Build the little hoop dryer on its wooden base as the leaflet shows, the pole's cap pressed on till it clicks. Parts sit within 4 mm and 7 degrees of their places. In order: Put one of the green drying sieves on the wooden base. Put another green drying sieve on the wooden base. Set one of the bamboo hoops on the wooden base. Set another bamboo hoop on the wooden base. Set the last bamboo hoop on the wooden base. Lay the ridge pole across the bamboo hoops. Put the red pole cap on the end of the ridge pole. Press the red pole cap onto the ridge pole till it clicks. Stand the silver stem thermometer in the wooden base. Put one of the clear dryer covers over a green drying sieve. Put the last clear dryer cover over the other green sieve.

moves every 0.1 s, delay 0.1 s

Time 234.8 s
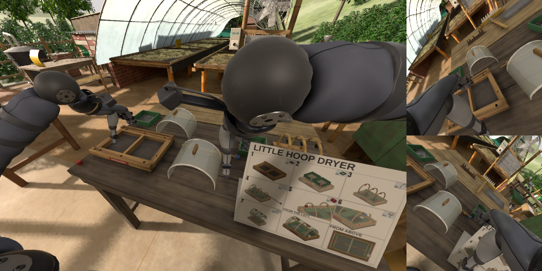C539 R516558308500600500521500598096t515488623i521606624m504606625r487607622l472604602e592516286 L428575352500600500479500402096t515512623i521394624m504394625r487393622l472396602e373566280 E512538

hold
R500498500 L500498500
R500493500e500493500 L500493500e500493500
R500486500e500485500 L500486500e500485499
R500480499e500480500 L501479499e500480500
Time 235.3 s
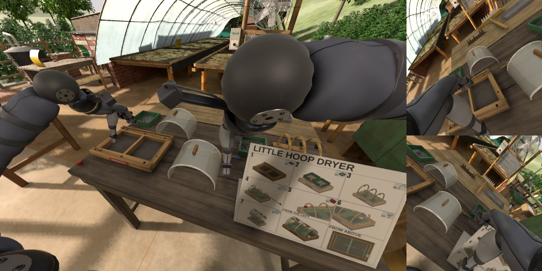C539 R516558308500600500521500598096t515488623i521606624m504606625r487607622l472604602e592517286 L428575352500600500479500402096t515512623i521394624m504394625r487393622l472396602e373567280 E512539

R500475499e500478499 L501475499e501480503
R500475500e500478499 L500475500e502481503
R500479500e500480500 L500479500e501480501
R500481500e500481500 L500480500e500480500
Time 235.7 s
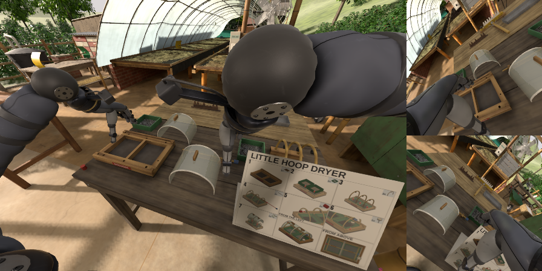C539 R516557308500600500521500598096t515488623i521606624m504606625r487607622l472604602e592516285 L428573352500600500479500402096t515512623i521394624m504394625r487393622l472396602e373568281 E512538

R500482500e500481500 L500481500e500481500
R500481500e500481500 L500481500e500481500
R501480499e500481500 L500481500e500481500
R501481499e500481500 L500481500e500480499
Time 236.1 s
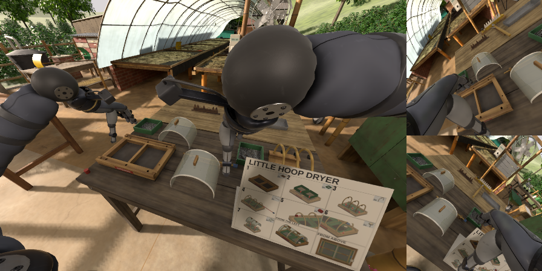C539 R516557308500600500521500598096t515488623i521606624m504606625r487607622l472604602e592516285 L428573352500600500479500402096t515512623i521394624m504394625r487393622l472396602e373568281 E512538

R500481500e500480500 L500481500e500480499
R500480500e500480500 L500480499e500480500
R500480500e500480500 L500480499e500480500
R500482500e500481501 L501482500e499480499
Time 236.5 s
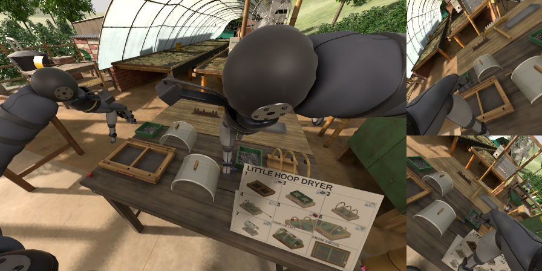C539 R516557308500600500521500598096t515488623i521606624m504606625r487607622l472604602e592516285 L428573352500600500479500402096t515512623i521394624m504394625r487393622l472396602e373568281 E512538

R500487500e500483502 L501487500e498479496
R500494500 L500494500
hold
hold
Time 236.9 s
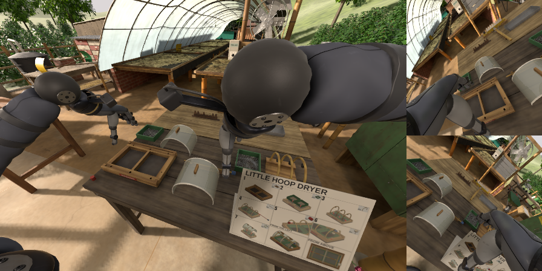C539 R516559308500600500521500598096t515488623i521606624m504606625r487607622l472604602e592516286 L428575352500600500479500402096t515512623i521394624m504394625r487393622l472396602e373566280 E512538

hold
hold
hold
B500500504
B500500511
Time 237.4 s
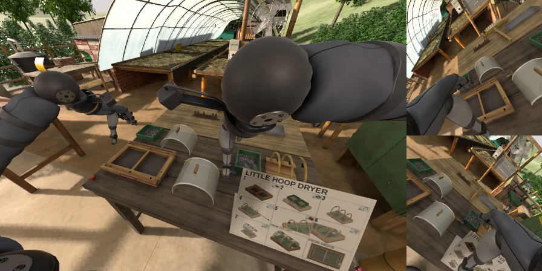C539 R516558308500600500521500598096t515488623i521606624m504606625r487607622l472604602e592516286 L428575352500600500479500402096t515512623i521394624m504394625r487393622l472396602e373566280 E512538

B500500521
B500500530
L498500499 B500500539
B500500547
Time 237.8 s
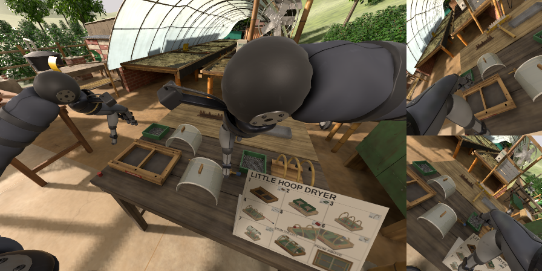C539 R516558308500600500521500598096t515488623i521606624m504606625r487607622l472604602e591516286 L428575352500600500479500402096t515512623i521394624m504394625r487393622l472396602e372567280 E512538

B500500555
R499500499 L499499499 B500500561
B500500567
B500500572
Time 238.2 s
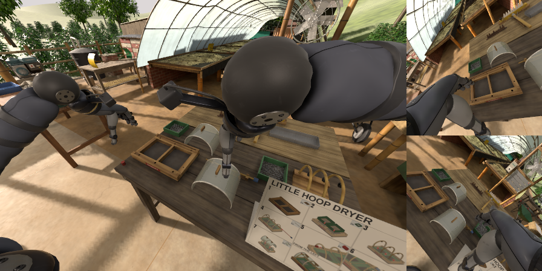C539 R516558308500600500521500598096t515488623i521606624m504606625r487607622l472604602e591516286 L428575352500600500479500402096t515512623i521394624m504394625r487393622l472396602e372566279 E512538

R499499500 B500500576
L499500499 B500500578
B500500580
B500500581
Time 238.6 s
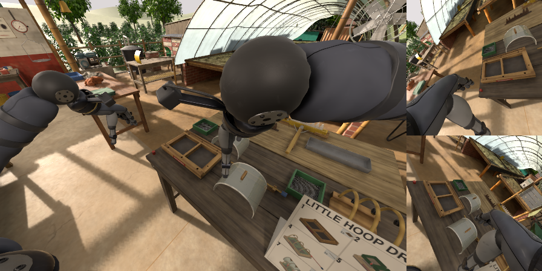C539 R516558308500600500521500598096t515488623i521606624m504606625r487607622l472604602e591516286 L428575352500600500479500402096t515512623i521394624m504394625r487393622l472396602e372566279 E512538

B500500581
B500500579
B500500577
B500500573
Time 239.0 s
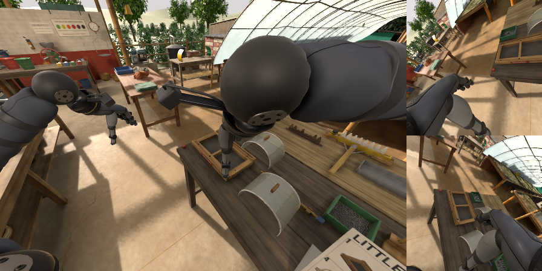C539 R516558308500600500521500598096t515488623i521606624m504606625r487607622l472604602e591516286 L428575352500600500479500402096t515512623i521394624m504394625r487393622l472396602e372566279 E512538

B500500568
B500500562
B500500556
B500500549
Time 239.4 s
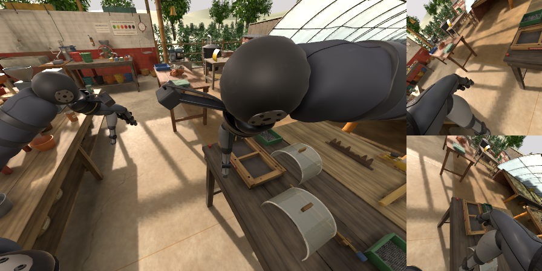C539 R516558308500600500521500598096t515488623i521606624m504606625r487607622l472604602e592516286 L428575352500600500479500402096t515512623i521394624m504394625r487393622l472396602e372566279 E512538

L502500500 B500500541
B500500532
R502500500 B500500523
B500500514
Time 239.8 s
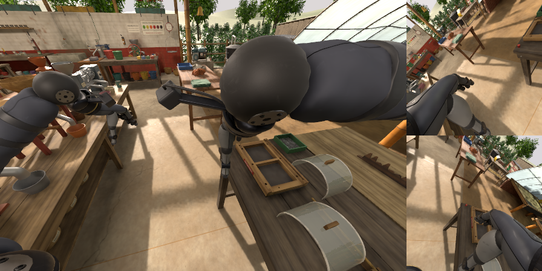C539 R516558308500600500521500598096t515488623i521606624m504606625r487607622l472604602e592516286 L428575352500600500479500402096t515512623i521394624m504394625r487393622l472396602e373566279 E512538

R502500499 L502499501 B501500505
B507500500
B517500499
B528500500
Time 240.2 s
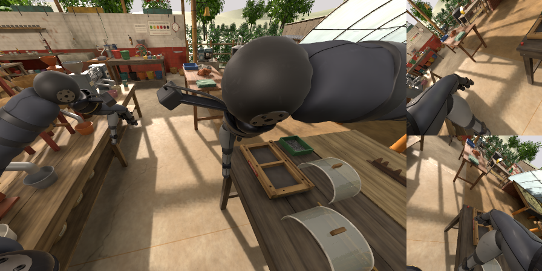C538 R516558308500600500521500598096t515488623i521606624m504606625r487607622l472604602e592516287 L428575352500600500479500402096t515512623i521394624m504394625r487393622l472396602e373567281 E512538

B539500500
B548500500
B556500500
B561500500
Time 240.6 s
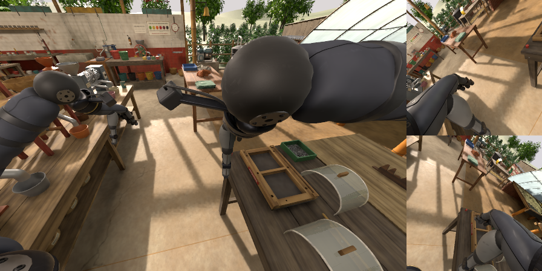C539 R516558308500600500521500598096t515488623i521606624m504606625r487607622l472604602e592516286 L428575352500600500479500402096t515512623i521394624m504394625r487393622l472396602e373567281 E512538

B564500500
B565500500
B565500500
B562500500
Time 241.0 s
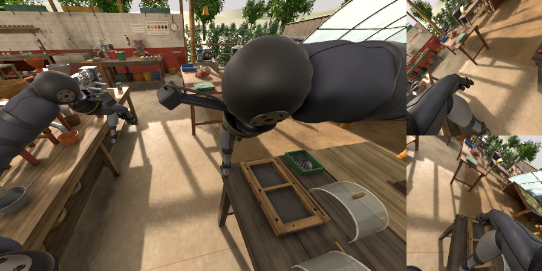C539 R516558308500600500521500598096t515488623i521606624m504606625r487607622l472604602e592516286 L428575352500600500479500402096t515512623i521394624m504394625r487393622l472396602e373567280 E512538

B557500500
B550500500
R500499497 B541500500
B531500500
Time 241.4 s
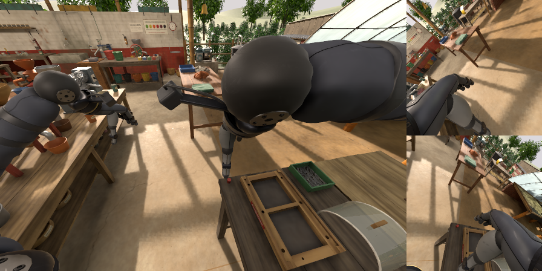C539 R516558308500600500521500598096t515488623i521606624m504606625r487607622l472604602e591516285 L428575352500600500479500402096t515512623i521394624m504394625r487393622l472396602e373566279 E512538

B521500500
B510500499
B502500495
B499500486
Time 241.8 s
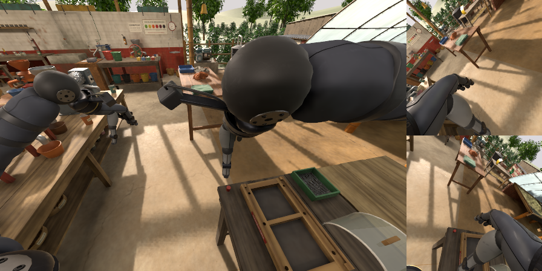C539 R516559308500600500521500598096t515488623i521606624m504606625r487607622l472604602e592516285 L428575352500600500479500402096t515512623i521394624m504394625r487393622l472396602e373566279 E512538

B499500473
R502500500 L503500500 B500500461
B500500450
L503500503 B500500442
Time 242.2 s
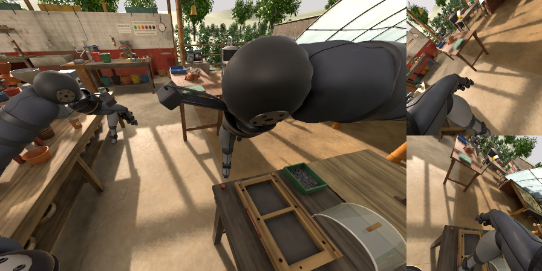C539 R516558308500600500521500598096t515488623i521606624m504606625r487607622l472604602e592516286 L429575352500600500479500402096t515512623i521394624m504394625r487393622l472396602e373567281 E512538

R502500500 B500500435
L501499498 B500500429
B500500425
B500500423
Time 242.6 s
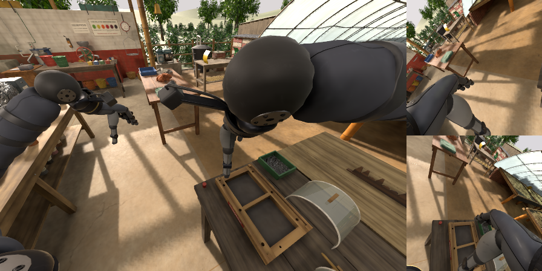C539 R516558308500600500521500598096t515488623i521606624m504606625r487607622l472604602e592516286 L429575352500600500479500402096t515512623i521394624m504394625r487393622l472396602e373567280 E512538

R501500500 B500500424
B500500426
B500500430
B500500435
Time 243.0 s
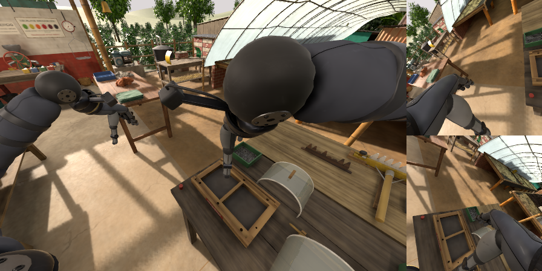C539 R516558308500600500521500598096t515488623i521606624m504606625r487607622l472604602e592516285 L429575352500600500479500402096t515512623i521394624m504394625r487393622l472396602e373567280 E512538

B500500443
B500500453
R499500500 L499500500 B500500464
R498500500 L498500500 B500500475
